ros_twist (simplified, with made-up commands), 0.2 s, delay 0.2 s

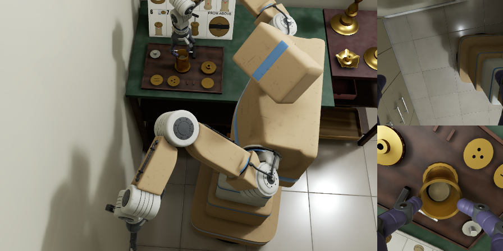R 402 -356 135, 0 0 -100, 78 62 0, 41, tips 0 -29 146, 0 28 146. L 344 442 294, 0 0 -100, 0 -100 0, 126, tips 0 75 146, 0 -74 147. Base. Camera 141 619 1432, 10 -43 -90, -98 -22 -1

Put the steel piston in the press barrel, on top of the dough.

right_twist: {linear: {x: 0.000, y: 0.000, z: 0.000}, angular: {x: 0.00, y: 0.00, z: 0.00}}
right_gripper: {position: 0.052}
right_thumb: {thumb_x: 0.000, thumb_y: 0.000, thumb_z: 0.000}
right_index: {index_x: 0.000, index_y: 0.000, index_z: 0.000}
left_twist: {linear: {x: 0.000, y: 0.000, z: 0.000}, angular: {x: 0.00, y: 0.00, z: 0.00}}
left_gripper: {position: 0.126}
left_thumb: {thumb_x: 0.000, thumb_y: 0.000, thumb_z: 0.000}
left_index: {index_x: 0.000, index_y: 0.000, index_z: 0.000}
cmd_vel: {linear: {x: 0.000, y: 0.000}, angular: {z: 0.00}}
